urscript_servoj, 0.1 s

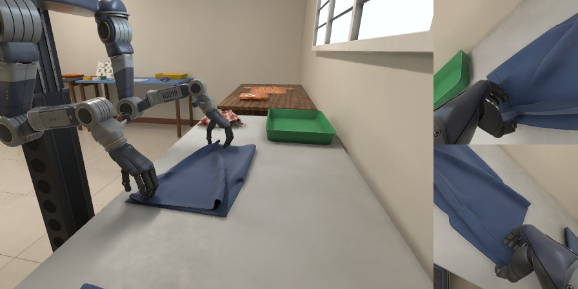R joints 16 -16 -11 115 0 -70 -6, 357 -200 25, -14 0 -99, 99 0 -14, 47, tips 15 16 124, 21 78 125, 4 78 126, -12 78 122, -27 80 109. L joints -17 12 22 92 -1 -74 -5, 491 203 31, -14 -1 -99, -99 0 14, 47, tips 15 -16 125, 21 -78 125, 4 -78 125, -12 -78 121, -28 -80 110. Torso joints 622. Base. Camera 712 -752 386, -22 91 -35, 97 23 -1
servoj([0.2710, -0.2818, -0.1916, 2.0073, -0.0041, -1.2272, -0.1000]) # right
rq_move(130) # right
set_thumb([0.015, 0.016, 0.124]) # right
set_index([0.021, 0.078, 0.125]) # right
set_middle([0.004, 0.078, 0.126]) # right
set_ring([-0.012, 0.078, 0.122]) # right
set_little([-0.027, 0.080, 0.109]) # right
servoj([-0.2960, 0.2075, 0.3821, 1.6092, -0.0246, -1.2981, -0.0919]) # left
rq_move(130) # left
set_thumb([0.015, -0.016, 0.125]) # left
set_index([0.021, -0.078, 0.125]) # left
set_middle([0.004, -0.078, 0.125]) # left
set_ring([-0.012, -0.078, 0.121]) # left
set_little([-0.028, -0.080, 0.110]) # left
set_torso([0.622])
set_base([0.000, 0.000, 0.0000])

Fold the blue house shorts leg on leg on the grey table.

servoj([0.2705, -0.3180, -0.1841, 2.0316, -0.0032, -1.2152, -0.1098]) # right
rq_move(129) # right
set_thumb([0.015, 0.015, 0.124]) # right
set_index([0.021, 0.078, 0.126]) # right
set_middle([0.004, 0.079, 0.125]) # right
set_little([-0.028, 0.080, 0.109]) # right
servoj([-0.3038, 0.1726, 0.3788, 1.6467, -0.0160, -1.3016, -0.0804]) # left
